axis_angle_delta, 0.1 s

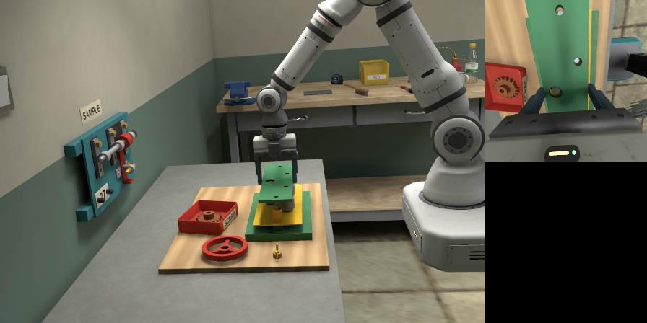R 502 -89 131, 0 0 -100, -100 -2 0, 84. Base. Camera 389 1242 589, 15 -95 -29, -99 -13 -8

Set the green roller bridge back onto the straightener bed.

position: -0.1 0.0 -0.1; rotation: 0.69 0.72 0.03 0.2; gripper: 7.4
base: 0.0 0.0 0.0
